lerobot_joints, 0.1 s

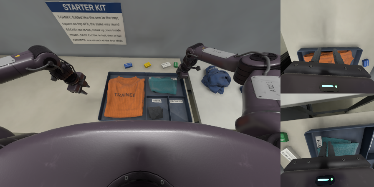R joints 80 35 -112 56 -61 7 27, 586 -322 67, 3 -1 -100, -100 4 -3, 5. L joints 108 75 -123 114 -70 -6 32, 418 353 182, 9 1 -100, 99 -10 9, 40. Torso joints 846. Base. Head 0 63. Camera 119 1 717, 45 0 -89, 0 -100 0
{"right_j1.pos": 80.5, "right_j2.pos": 35.0, "right_j3.pos": -111.6, "right_j4.pos": 55.8, "right_j5.pos": -61.2, "right_j6.pos": 7.0, "right_j7.pos": 26.8, "right_grip.pos": 5, "left_j1.pos": 108.0, "left_j2.pos": 74.9, "left_j3.pos": -123.0, "left_j4.pos": 114.1, "left_j5.pos": -69.7, "left_j6.pos": -5.7, "left_j7.pos": 31.7, "left_grip.pos": 37, "t1.pos": 846.0, "forward.pos": 0.0, "left.pos": 0.0, "turn_left.pos": 0.0, "pan.pos": -0.1, "tilt.pos": 63.0}

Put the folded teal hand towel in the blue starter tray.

{"right_j1.pos": 79.2, "right_j2.pos": 34.0, "right_j3.pos": -111.8, "right_j4.pos": 54.0, "right_j5.pos": -60.2, "right_j6.pos": 7.3, "right_j7.pos": 26.3, "right_grip.pos": 7, "left_j1.pos": 108.0, "left_j2.pos": 74.9, "left_j3.pos": -123.0, "left_j4.pos": 114.1, "left_j5.pos": -69.7, "left_j6.pos": -5.7, "left_j7.pos": 31.7, "left_grip.pos": 37, "t1.pos": 846.0, "forward.pos": 0.0, "left.pos": 0.2, "turn_left.pos": 0.0, "pan.pos": 0.0, "tilt.pos": 63.0}
